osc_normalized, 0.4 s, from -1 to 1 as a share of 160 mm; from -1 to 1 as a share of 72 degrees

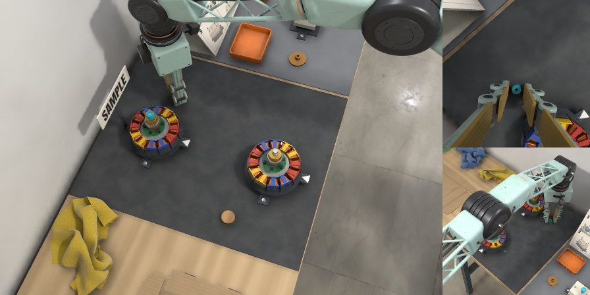R 1130 29 34, 0 0 -100, -69 73 0, 31. Camera 731 649 1131, 19 -41 -89, -94 -33 -5

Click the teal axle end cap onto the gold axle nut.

[-0.001, -0.002, -0.025, 0.000, 0.000, 0.000, 0.65]
